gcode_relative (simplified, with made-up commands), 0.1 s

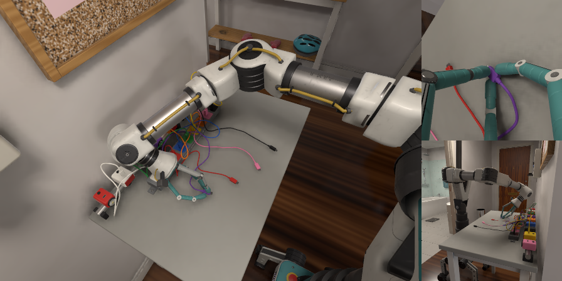R 470 -63 14, -65 -20 -74, 70 22 -68, 10, tips 0 -9 200, 12 5 199, -11 5 199. Base. Camera 277 201 681, 32 -53 -79, -88 -47 -4

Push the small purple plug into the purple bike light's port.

G91 G1 X1.0 Y-0.1 Z-0.9 A0.0 B0.0 C0.0 S8.2
